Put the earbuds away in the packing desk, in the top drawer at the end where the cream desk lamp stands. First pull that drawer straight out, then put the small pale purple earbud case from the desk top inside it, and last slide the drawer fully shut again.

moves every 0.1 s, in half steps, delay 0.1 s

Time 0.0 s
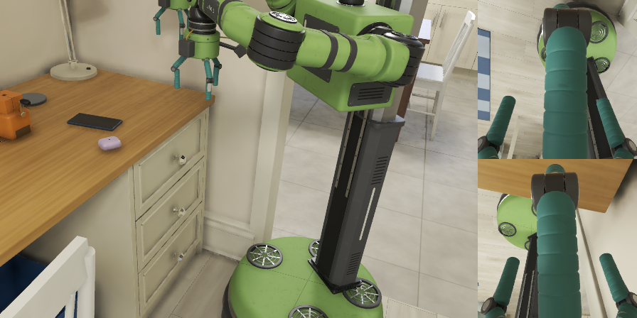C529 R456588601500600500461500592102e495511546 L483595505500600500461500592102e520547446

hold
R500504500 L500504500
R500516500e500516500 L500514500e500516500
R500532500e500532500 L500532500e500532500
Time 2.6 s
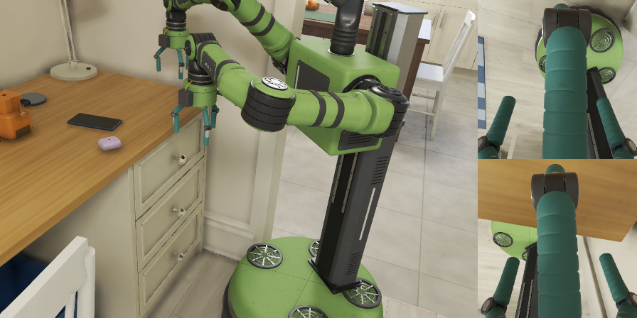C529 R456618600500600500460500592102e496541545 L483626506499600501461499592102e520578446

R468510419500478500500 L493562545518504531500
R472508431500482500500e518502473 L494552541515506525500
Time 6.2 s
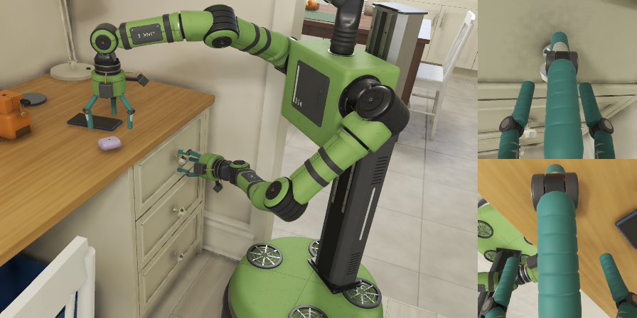C529 R424628518500600500408500538102e492561530 L468680566422520559531431565057e540648471

L489504507
hold
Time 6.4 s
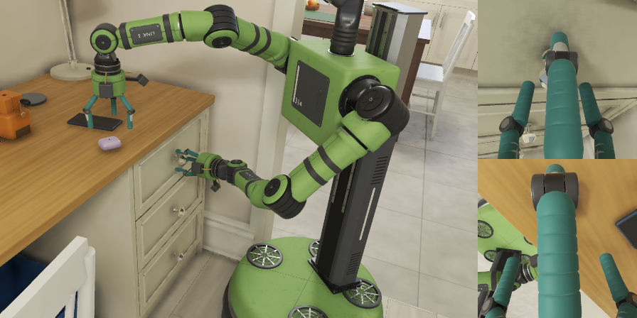C529 R424628518500600500408500538102e492561530 L466681567422521559531431565057e539647473

hold
L500500500500500500460
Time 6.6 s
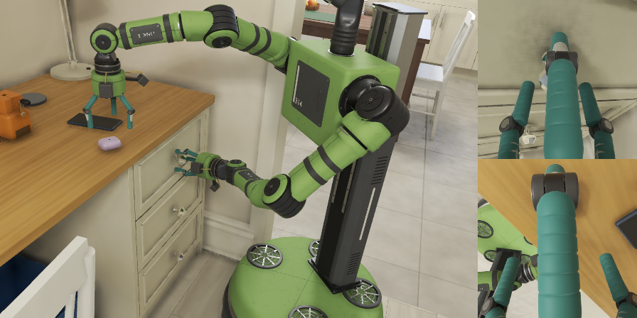C529 R424628518500600500408500538102e492561530 L466681568422521559531431565057e539647474

L500500500500500500460
L500500500500500500460
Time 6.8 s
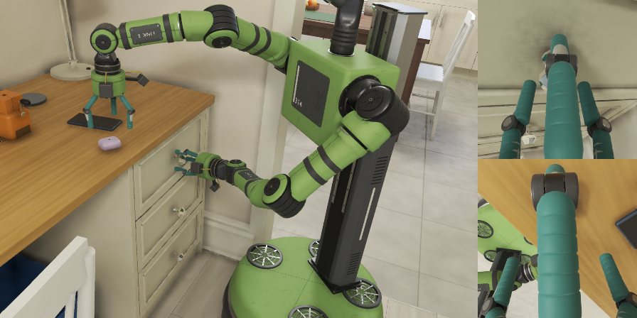C529 R424628518500600500408500538102e492561530 L466681568422520559531431565034e539647474

L502502500500500498465
L504502499
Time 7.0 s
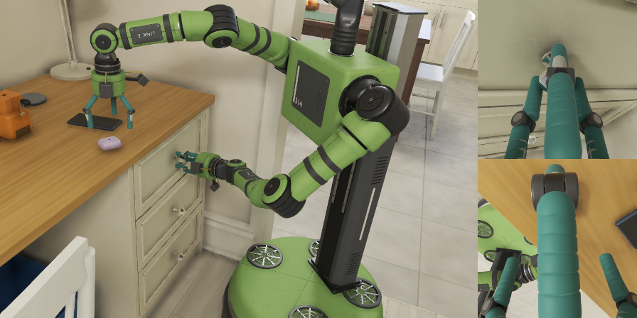C529 R424628518500600500408500538102e492561530 L466681567422520559531431565034e539647474

L519502493
L537502485
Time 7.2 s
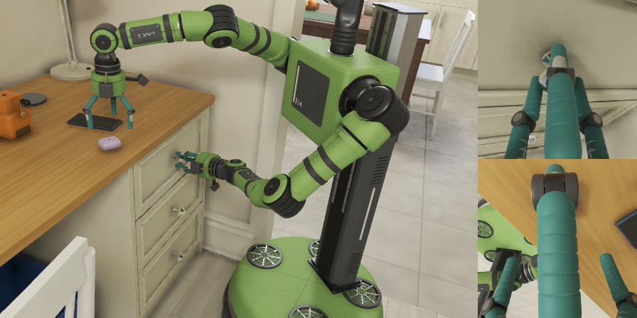C529 R424628519500600500408500538102e492561530 L466681567422520559531431565034e539647474

L564502474
L588502464e535516442
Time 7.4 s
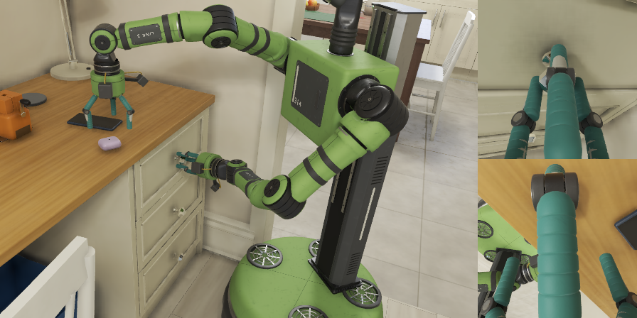C529 R424629519500600500408500538102e492561530 L469681566422521559531431565034e541648471

L609502456e545520431
L622502451e553520425
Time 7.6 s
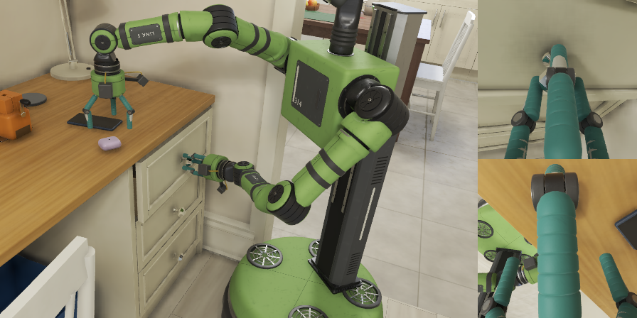C529 R424628519500600500408500538102e492561530 L476681564422521559531431565034e543650467

L631502447e564522424
L637502445e570520427
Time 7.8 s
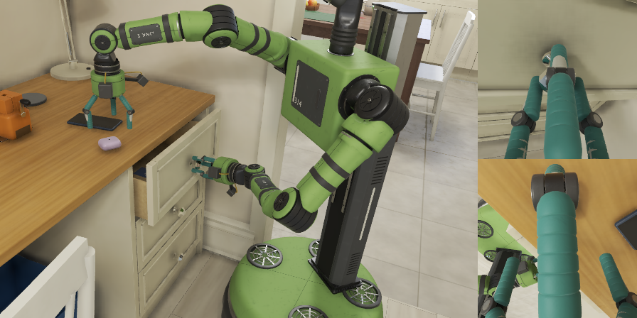C529 R424628519500600500408500538102e492561530 L485681560422521559531431565034e548651461

L639502445e577518429
L639502445e580516433
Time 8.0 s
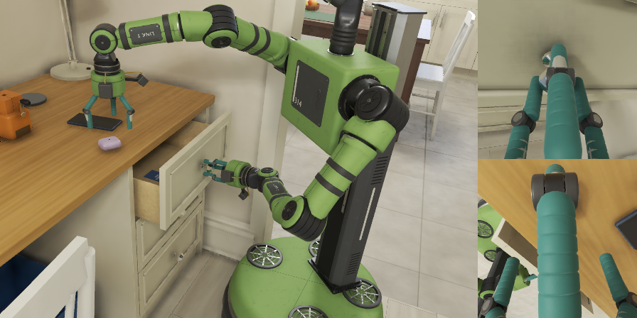C529 R424628519500600500408500538102e492561530 L495681556422521559531431565034e553653456

L639502445e583512436
L635502446e584508440
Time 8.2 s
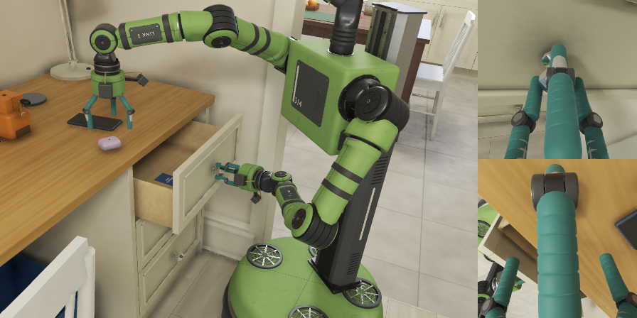C529 R424628519500600500408500538102e492561530 L505681552422521559531431565034e559654451

L626502450e580504447
L613502456e573500453
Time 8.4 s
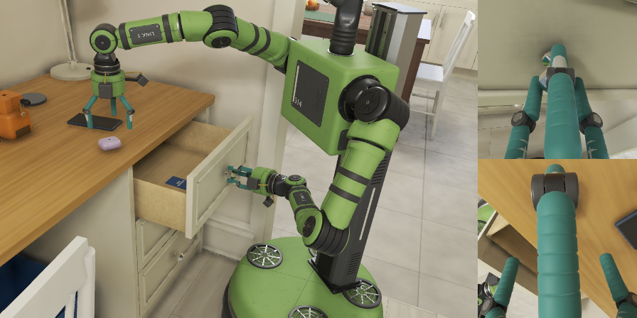C529 R424628519500600500408500538102e492561530 L512681549422520559531431565034e562654448

L594502462e561498462
L575502471e547496472
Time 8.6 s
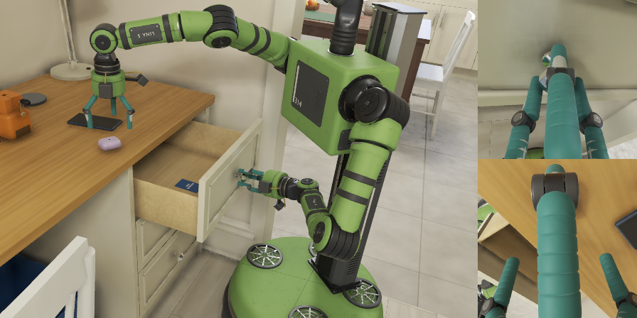C529 R424628519500600500408500538102e492561530 L520681546422520559531431565034e568654445

L545502483
L521502493
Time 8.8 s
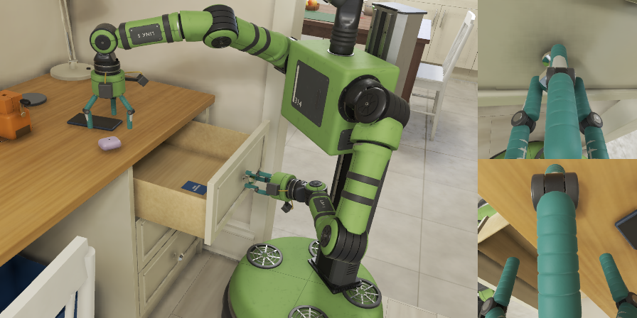C529 R424628519500600500408500538102e492561530 L525681544422520559531431565034e572654442

hold
L506502499
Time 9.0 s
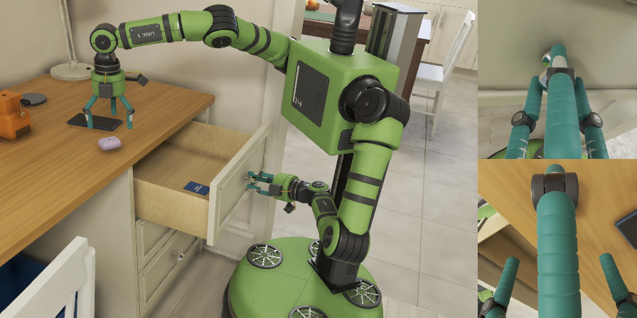C529 R424628518500600500408500538102e492561530 L526681544422520559531431565034e572654442

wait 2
R494516493500500500480
R489536488e486536495
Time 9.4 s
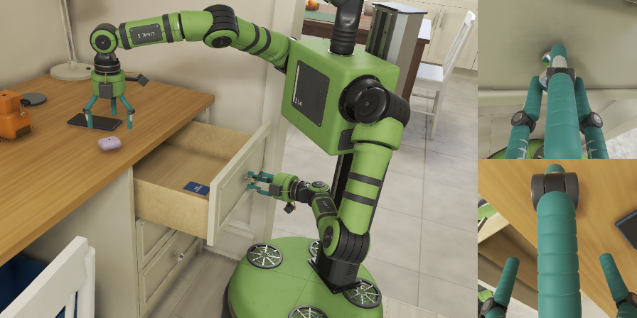C529 R424628518500600500408500538101e492561530 L526681544422520559531431565034e572654442

R486556487500498500500e484548494
R489566490
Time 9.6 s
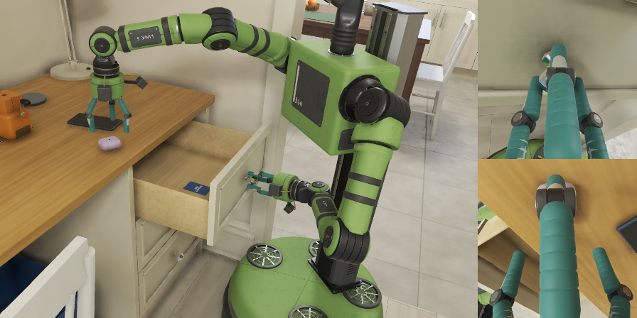C529 R423632517500600500408500538082e490565530 L526681544422520559531431565034e572654442

R496560493
R499550496
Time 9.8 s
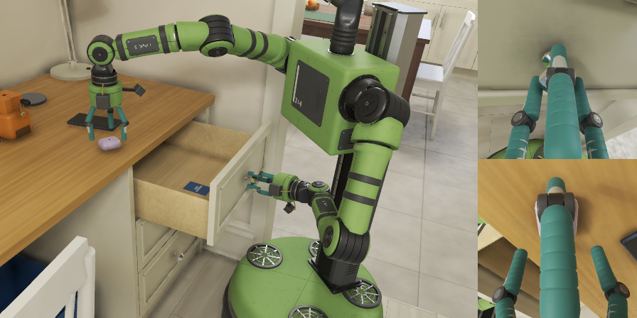C529 R422636517500600500407500537082e490567530 L526681544422520559531431565034e573654442

R500532498
hold
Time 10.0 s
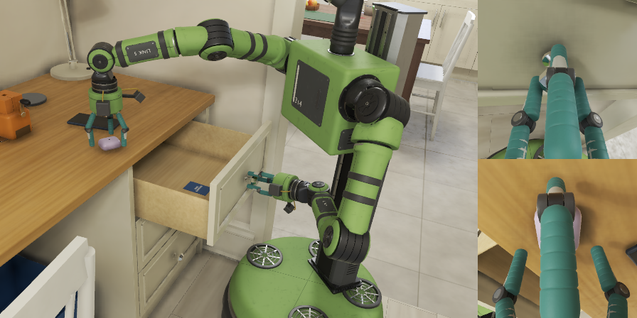C529 R422641516500600500407500537082e489570529 L526681544422520559531431565034e572654442

hold
R502500500498500500460
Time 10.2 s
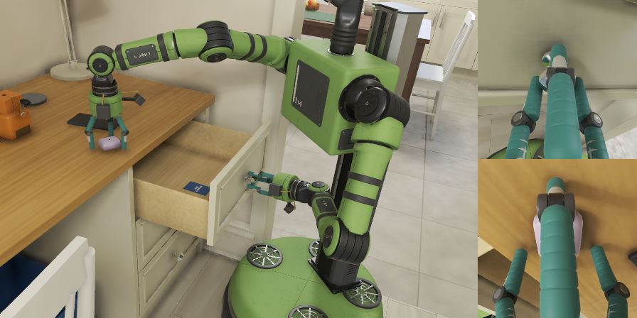C529 R422642516500600500407500537082e489571529 L526681544422520559531431565034e572654442

R502500500500500500460
R502498500500500500460
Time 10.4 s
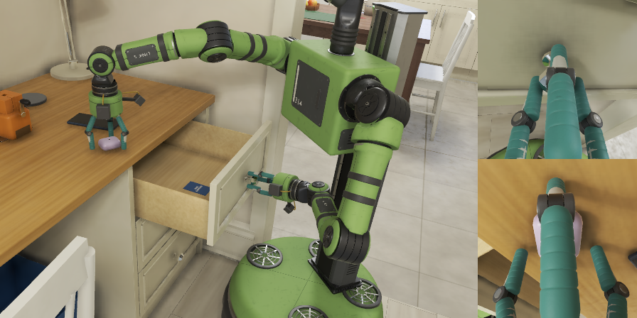C529 R422642517500600500407500537075e489571529 L526681544422520559531431565034e572654442

R500498500500500500473
hold
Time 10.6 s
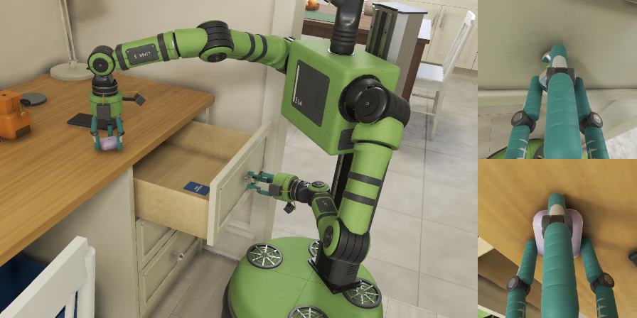C529 R422642516500600500407500537052e489570529 L526681544422520559531431565034e572654442

hold
R500496500
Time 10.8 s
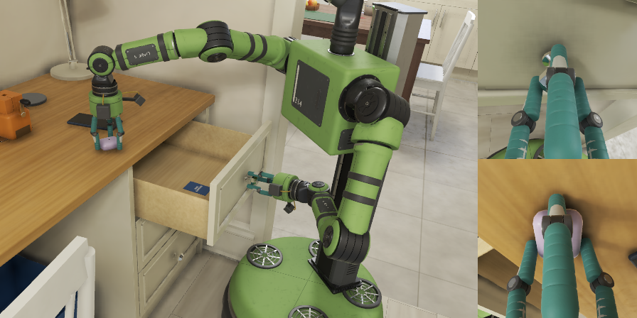C529 R422642517500600500407500537052e489570529 L526681544422521559531431565034e572654442

R502482500
R502464500
R502450500
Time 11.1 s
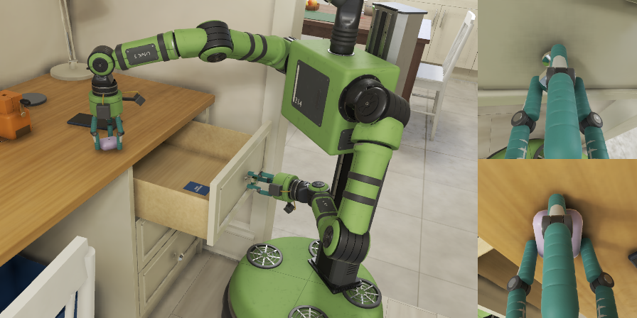C529 R422641517500600500407500537052e489570529 L526681544422521559531431565034e572654442

R502446500
R500460500
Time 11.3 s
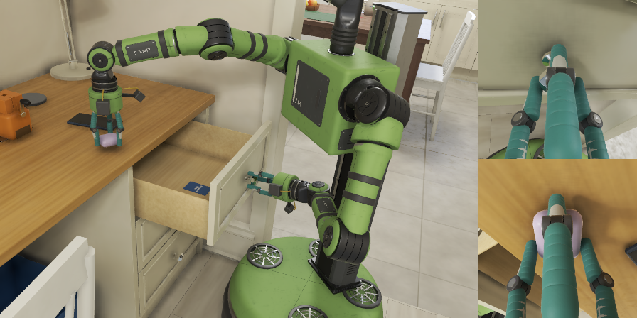C529 R422638516500600500407500537052e490569529 L526681544422521559531431565034e572654442

hold
hold
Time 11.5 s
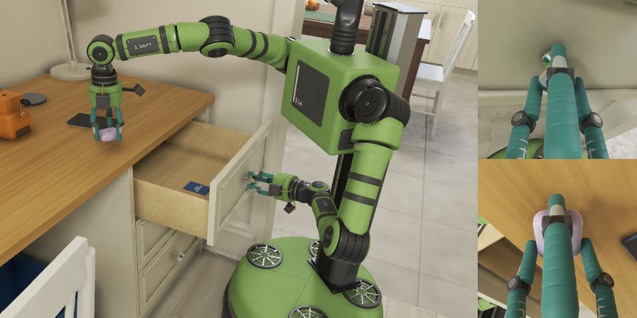C529 R422633516500600500407500537052e490567530 L526681544422521559531431565034e572654442

hold
hold
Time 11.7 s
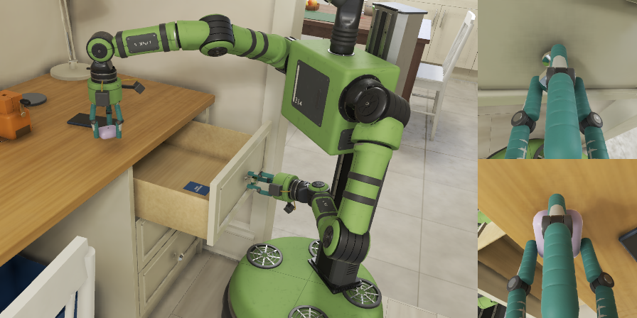C529 R422633516500600500407500537052e490567530 L526681544422521559531431565034e572654442

R513500517496502499500
R525500535489504499500
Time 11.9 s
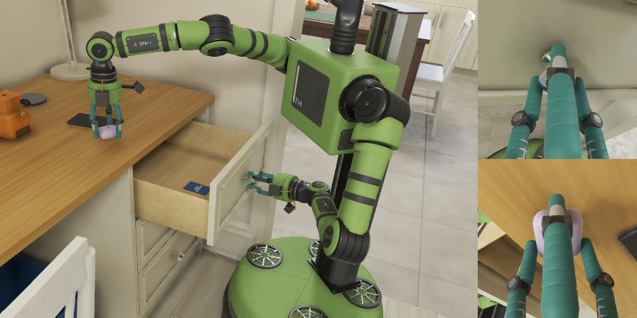C529 R422633517500600500407500537052e490566530 L526681544422521559531431565034e572654442

R544498561481508497500
R558496583476510496500e532422513
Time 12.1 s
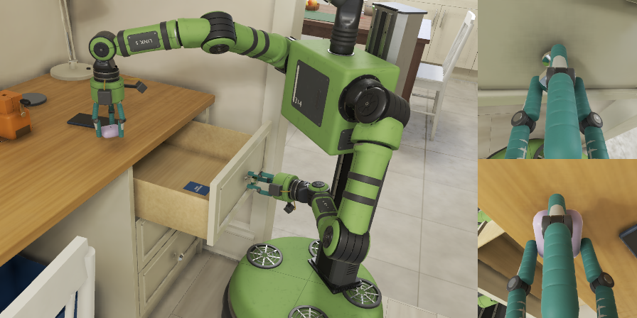C529 R424633519501600497408502538052e491565529 L526681544422521559531431565034e572654442

R568498600473512492500e526416531
R577498611473512490500
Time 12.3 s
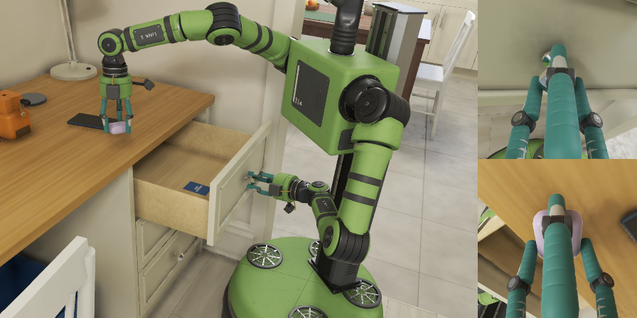C529 R429633528502599488409507541052e495556531 L526681544422521559531431565034e572654442

R584500615473512490500
R590500614475512492500
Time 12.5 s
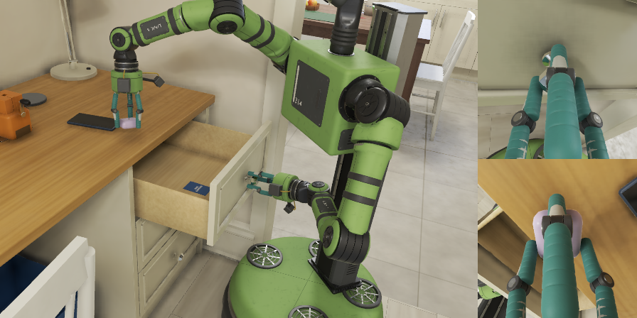C529 R435633537504598480411512543052e496549535 L526681544422521559531431565034e572654442

R594502613482512492500
R597502610486512493500e512444557
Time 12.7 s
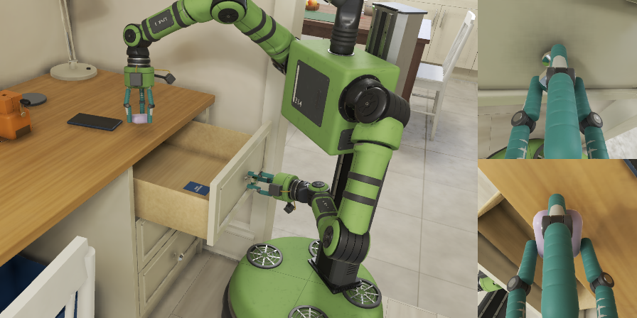C529 R442633546505596474412517545052e497544539 L526681544422521559531431565034e572654442

R600502605492512494500e515450552
R607502599496512493500
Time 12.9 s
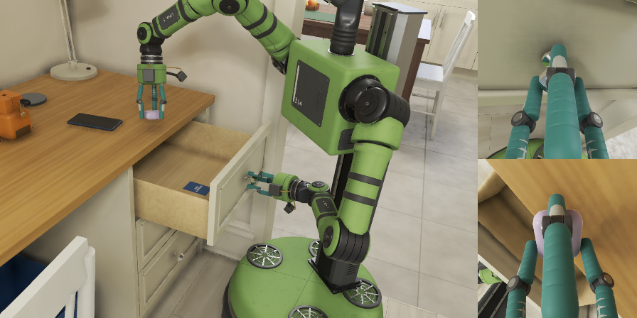C529 R448633552505596471414519547052e498542541 L526681544422521559531431565034e572654442

R613504591503512495500
R621506581507512496500
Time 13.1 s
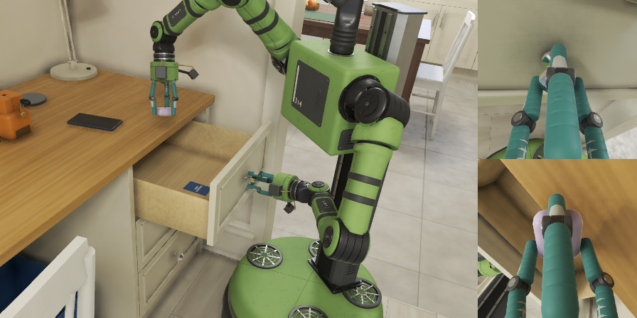C529 R456633560506595470416521550052e499538545 L526681544422521559531431565034e572654442

R627512571514512499500e542466502
R627524563518512500500e539474492
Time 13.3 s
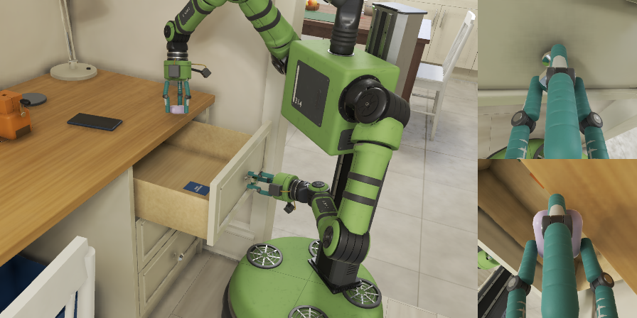C529 R465634566505596471418520553052e501535547 L526681544422521559531431565034e572654442

R614550552525514500500e522490490
R596580544527514501500e493512489
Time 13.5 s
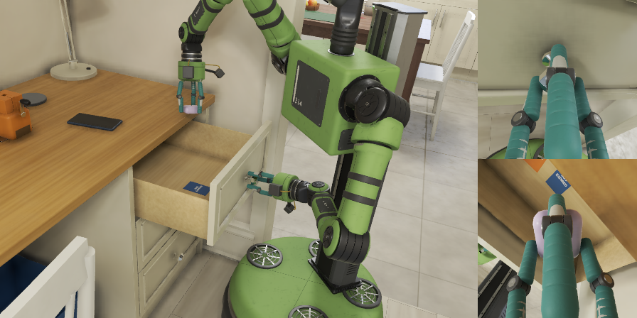C529 R475636571504597475419518556052e505532547 L526681544422521559531431565034e572654442

R567610531532514502500e460536489
R543628524533512502500
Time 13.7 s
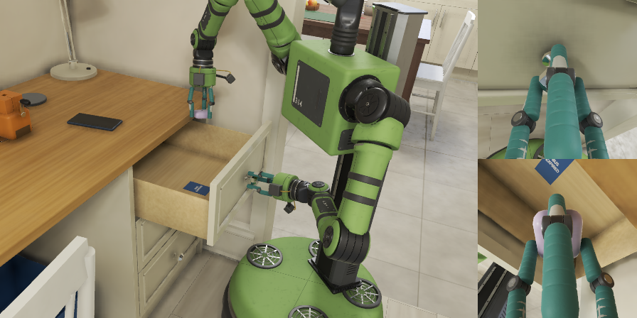C529 R483644575502599484422512562052e504534546 L526681544422521559531431565034e572654442

R529638517532510502500e419592473
R522640515525508502500e418632444
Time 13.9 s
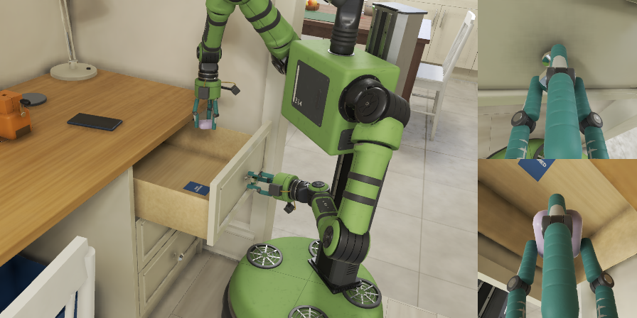C529 R485652576501600491423507564052e501536546 L526681544422521559531431565034e572654442

R519642512517506502500e425664430
R515642509e438680433
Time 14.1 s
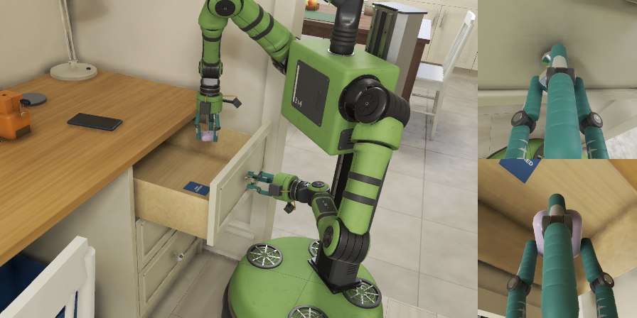C529 R487664577501600498425503566052e494544543 L526681544422521559531431565034e572654442

R512640507e453682450
R512636507e468672463
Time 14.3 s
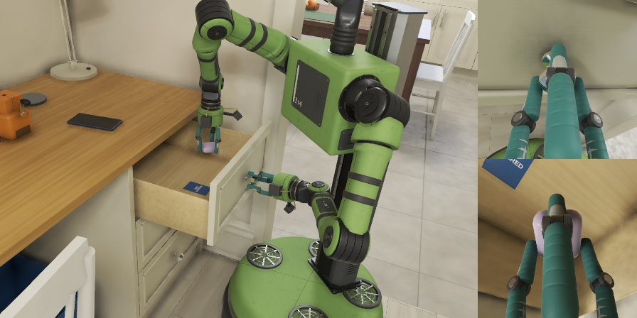C529 R488675578501600500425501567052e489558537 L526681544422521559531431565034e572654442

R512620505e483650473
R511600503e494626485
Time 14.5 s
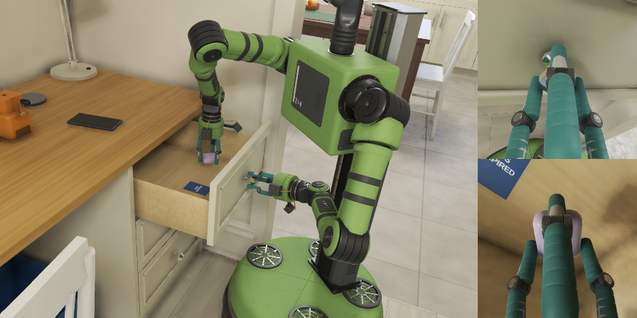C529 R489686578501600500426501567052e485572534 L526681544422521559531431565034e572654442

R509574502
R507552502
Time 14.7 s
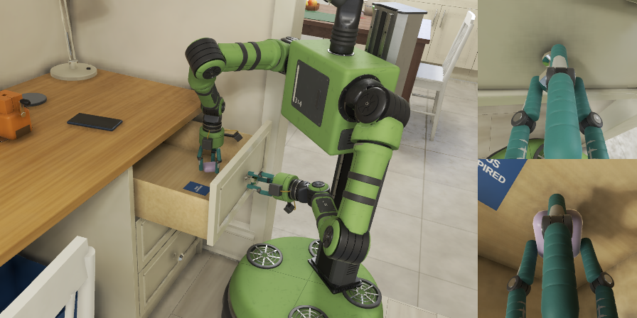C529 R490695579501600500426500567052e484586531 L526681544422521559531431565034e573654442

R504532501
R502518501500500500515
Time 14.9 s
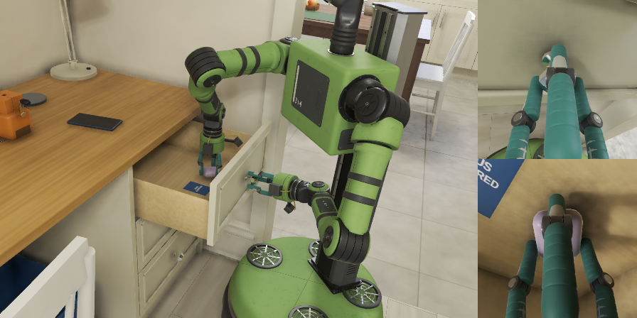C529 R490698579501600500426500567052e485589531 L526681544422521559531431565034e573654442

hold
hold
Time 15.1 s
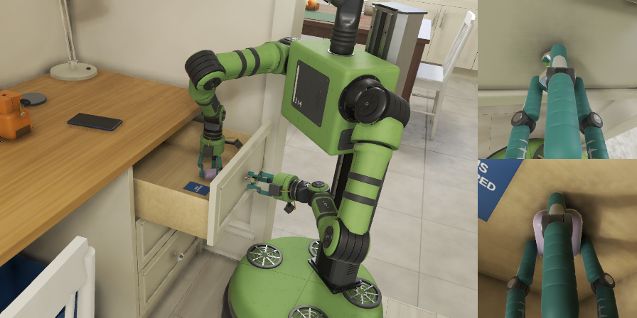C529 R490699579500600500425500567061e484591531 L526681544422521559531431565034e572654442

R500500500
hold
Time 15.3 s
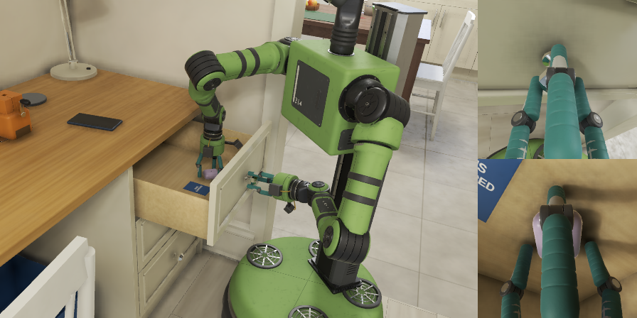C529 R490699579501600500426500567067e484591532 L526681544422521559531431565034e573654442

hold
R500482500
R500460500
R500430500
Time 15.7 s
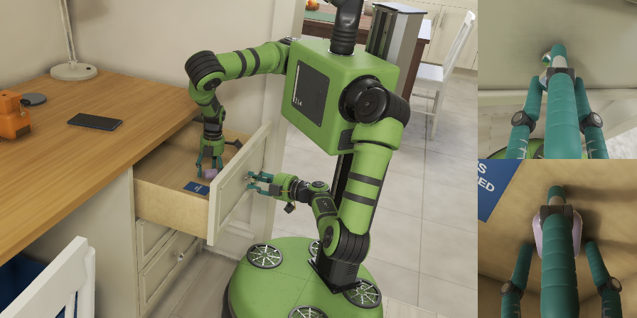C529 R490698579501600500426500567067e485589531 L526681544422521559531431565034e573654442

R502410500
R502390500495500495500
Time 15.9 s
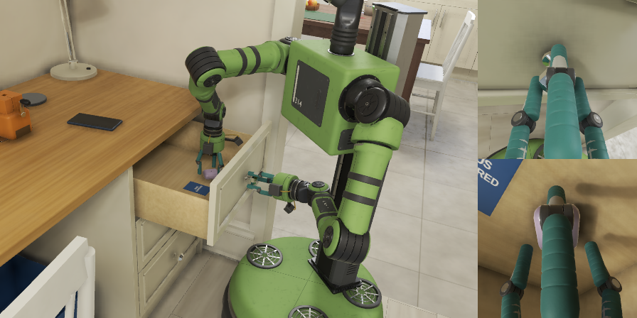C529 R490695579500600500426500567067e485587531 L526681544422521559531431565034e573654442

R502378500491500490500
R501370498486500485500
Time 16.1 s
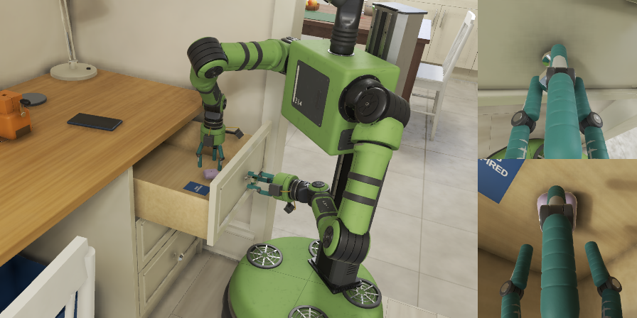C529 R490684579501600499425501567067e486575531 L526681544422521559531431565034e572654442

R503366497485500483500
R503364497483500482500
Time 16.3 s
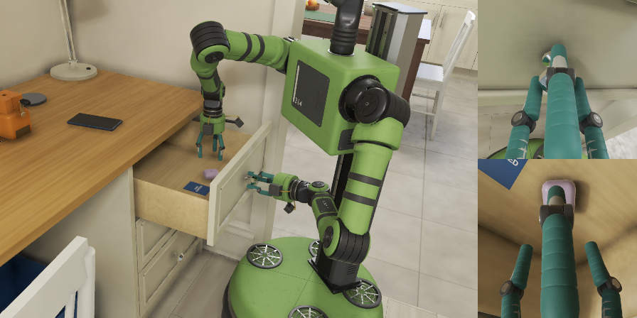C529 R490677579504600497426505567067e487569532 L526681544422521559531431565034e573654442

R506366499485500481500 L502502500
R504374499485500481500 L487502505
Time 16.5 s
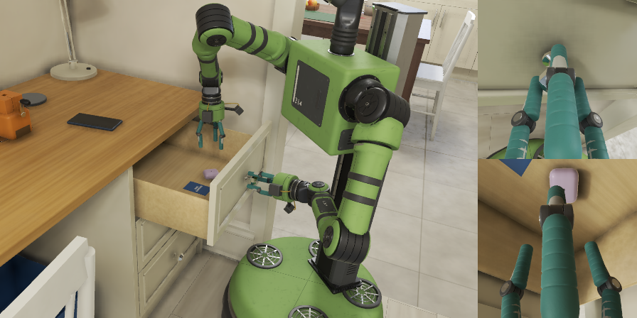C529 R490666578508599492426511566067e490559534 L526681544422521559531431565034e573654442

R504384501487500481500 L465502515
R502404501490500484500 L433502527
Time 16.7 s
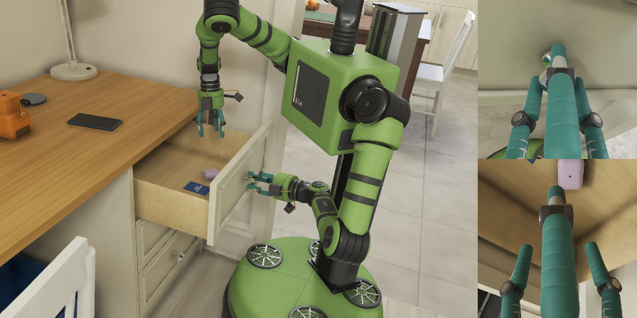C529 R491656578513598488427517566067e494552535 L526681544422521559531431565034e572654442

R500426502490500486500e529462507 L397502542e433504544
R499456502 L373502552e417500556
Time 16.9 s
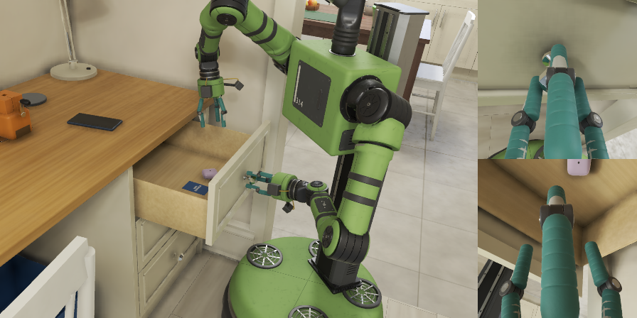C529 R492646578518597485428524565067e498546536 L522681545422521559531431565034e569654444

L359504556e409496564
L356504559e410490570
